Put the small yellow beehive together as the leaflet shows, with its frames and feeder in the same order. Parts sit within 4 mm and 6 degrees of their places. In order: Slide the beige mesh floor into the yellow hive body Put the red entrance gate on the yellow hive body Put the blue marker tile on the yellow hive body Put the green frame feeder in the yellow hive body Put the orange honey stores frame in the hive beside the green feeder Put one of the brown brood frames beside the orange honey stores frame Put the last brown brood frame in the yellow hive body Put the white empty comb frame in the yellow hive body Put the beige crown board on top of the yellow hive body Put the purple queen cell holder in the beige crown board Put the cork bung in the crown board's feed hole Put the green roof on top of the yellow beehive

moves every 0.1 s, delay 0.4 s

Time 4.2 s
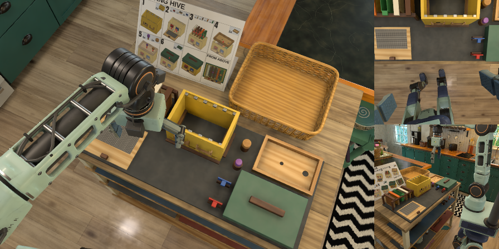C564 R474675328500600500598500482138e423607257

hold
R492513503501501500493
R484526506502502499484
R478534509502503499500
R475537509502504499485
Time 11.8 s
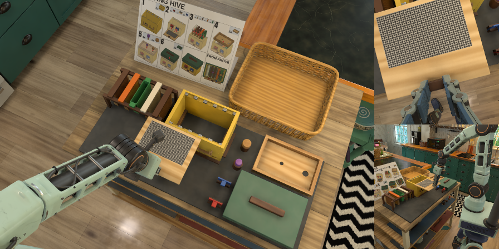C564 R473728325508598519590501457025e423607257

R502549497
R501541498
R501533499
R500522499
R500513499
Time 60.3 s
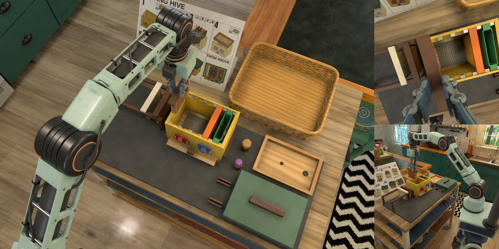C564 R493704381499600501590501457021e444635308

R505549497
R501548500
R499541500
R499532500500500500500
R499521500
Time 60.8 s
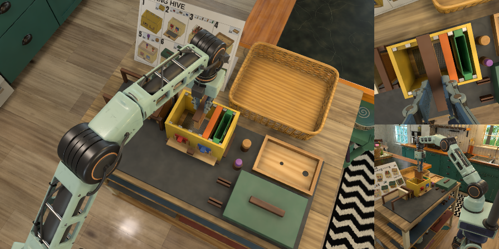C564 R510715372499600501590501457021e453639306

R500512500
R500505500
hold
hold
hold
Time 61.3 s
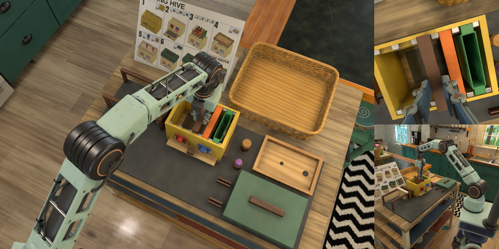C564 R510733372499600501590501457021e454642308

R500501499
R500503499
R500505499
R500506500
R500505500
R499505500
R499505500e497502504
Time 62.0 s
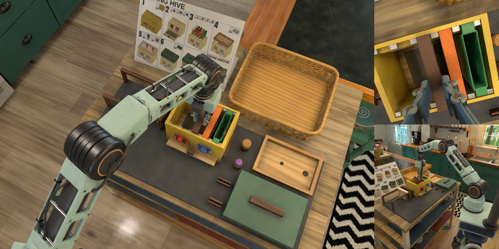C564 R510735372499600501590501457021e454642308

R500505500
R500503500
R500501500
hold
hold
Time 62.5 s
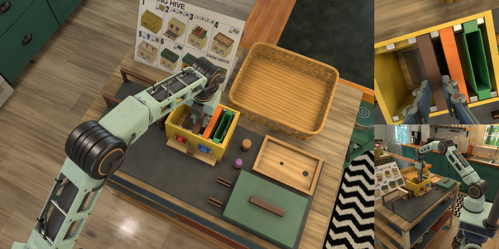C564 R510738372499600501590501457021e454643309

R500502500500500500514
R500502500500500500505
hold
hold
R500499500
hold
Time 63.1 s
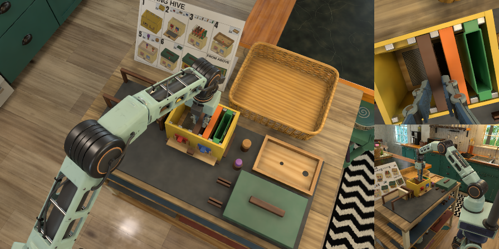C564 R510739372499600501590501456024e454644310

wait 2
R498486502
R495472505500500500505
R484469512
R473477520500500500508
R466487527
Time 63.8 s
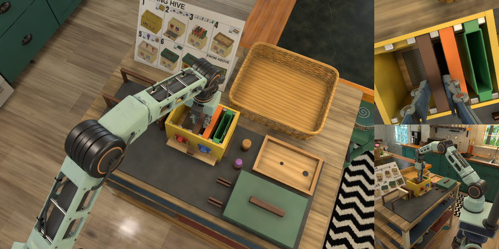C564 R510739372499600501590501456026e454644310

R463495529500500500505
R462500530
R463502529500500500504
R466509526
R471516523
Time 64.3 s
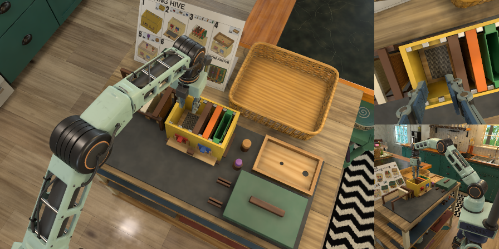C564 R497726382500600501590501457037e448641311

R479519517
R486519511
R493514505
R496510503
hold
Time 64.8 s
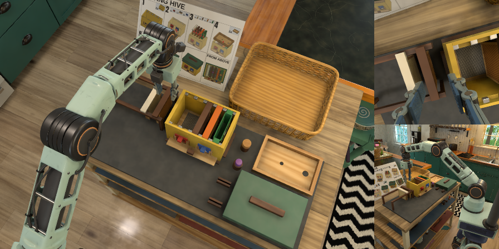C564 R479731396500600501590500456044e440646318

hold
hold
R500500500
R500502500500500500490
R499511499
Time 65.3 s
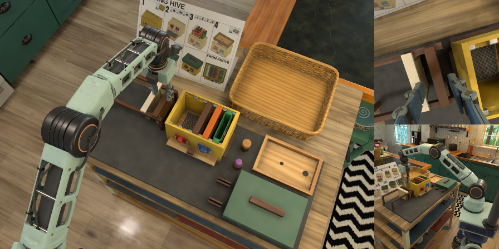C564 R476737398500600501590501456044e439649321

R499521497
R499523498
R500519499
R500513500
R500508500
R500503500
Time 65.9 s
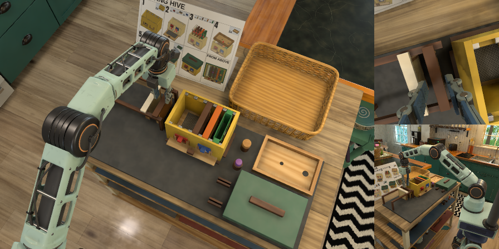C564 R475743397499600501590501456034e439649321

R500501500
R500500500500500500466
hold
hold
hold
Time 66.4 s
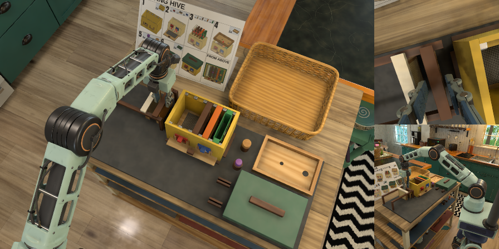C564 R475748397499600501590501456034e439651322

hold
hold
hold
hold
R500484500
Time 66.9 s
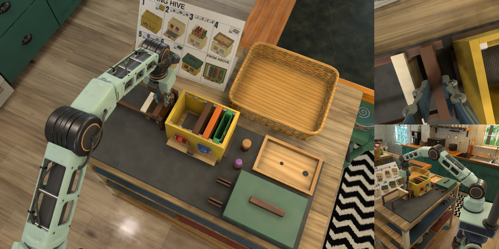C564 R475748397499600501590501456021e439651322

R500466500
R500453500
R500451499
R501448500
R502448499
R507451496
R515456491
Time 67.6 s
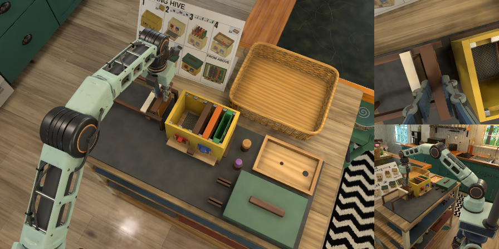C564 R475736397500600501590501457021e438647320

R528470483
R538486476
R544498473
R542506473
R534521478
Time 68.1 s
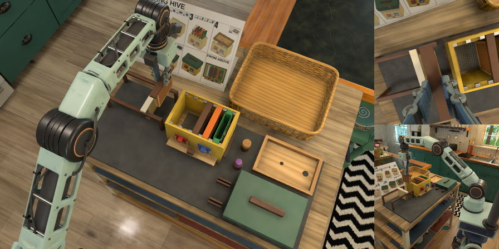C564 R477710396500600501590501457021e440643316

R524535485
R513544492
R504546497
R499540500
R499531501
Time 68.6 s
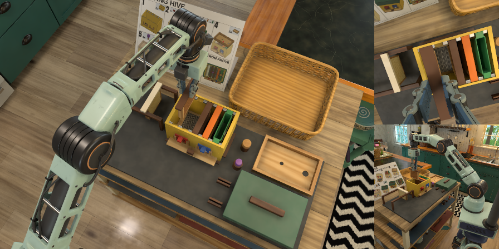C564 R500709382499600501590501456021e449641310

R500521500
R500512500
R499505500
hold
hold
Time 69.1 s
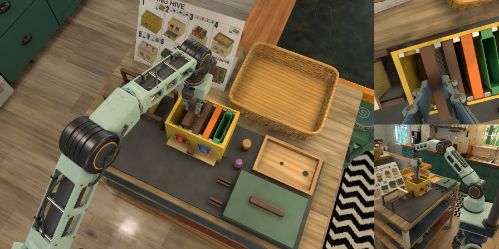C564 R503731380499600501590501457021e451644312

hold
R501501499
R501503499
R501505500
R500505500
R500505500
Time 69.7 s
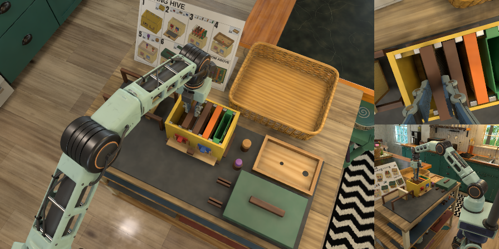C564 R503734380500600501590501456021e451645312

R500505500
R500505500
R500505500
R500504500
hold
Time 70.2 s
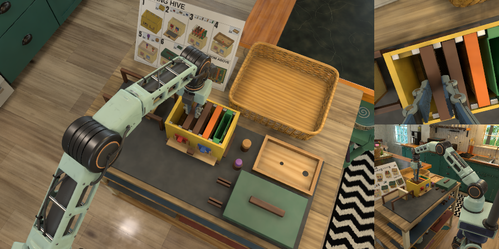C564 R503737380500600501590501456021e452646313

hold
hold
R500500500500500500514
R500500500500500500505
hold
